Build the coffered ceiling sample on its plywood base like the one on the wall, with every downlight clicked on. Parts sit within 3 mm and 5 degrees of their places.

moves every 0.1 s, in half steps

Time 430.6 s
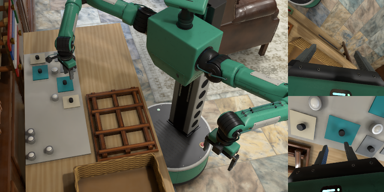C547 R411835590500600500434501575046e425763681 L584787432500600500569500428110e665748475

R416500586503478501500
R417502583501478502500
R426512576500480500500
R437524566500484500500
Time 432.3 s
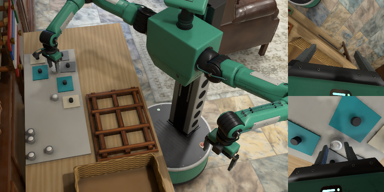C547 R388847613500600501420500560046e431769693 L584787432500600500569500428110e665748475

R500522500
R500516500
R502510499
hold
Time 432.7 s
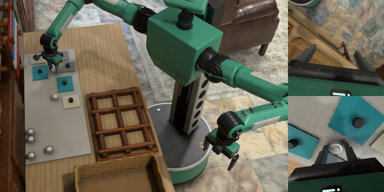C547 R388851613500600500420500560046e430769692 L584787432500600500569500428110e665748475

R503500501
R501500502500500500460
R501500502500500500460
R503498501500500500460
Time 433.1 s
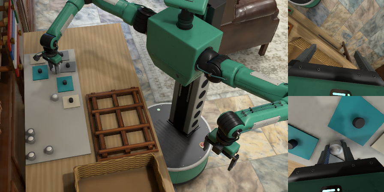C547 R388851613500600501420500560035e430769692 L584787432500600500569500428110e665748475

R503498501500500500490
R501496502500500500490
R501480502500500500490
R503460501
